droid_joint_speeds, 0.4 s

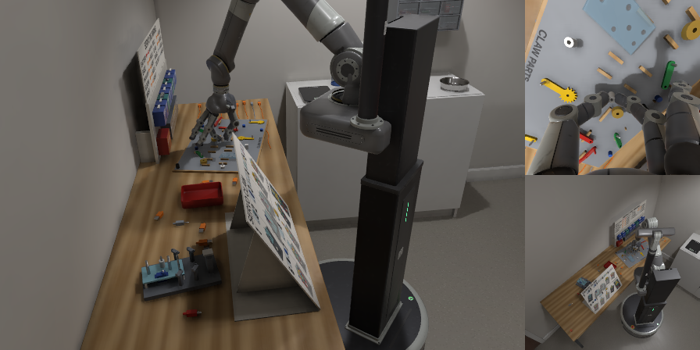R joints -8 39 -3 113 4 31 -76, 564 62 907, 4 6 -100, 46 89 7, 7, tips 0 -17 175, 30 106 172, 0 13 177, -30 110 169. Torso joints 850. Base. Camera -486 1220 1611, 52 -70 -50, -81 -58 -4

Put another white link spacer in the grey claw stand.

[-0.01, -0.08, -0.01, 0.00, -0.05, 0.12, -0.01, 1.00, 0.000, 0.000, 0.000, 0.000, -0.003, 0.002, 0.000, 0.000, 0.000, 0.000, -0.019, 0.012, 0.000, 0.000, 0.000, 0.000]
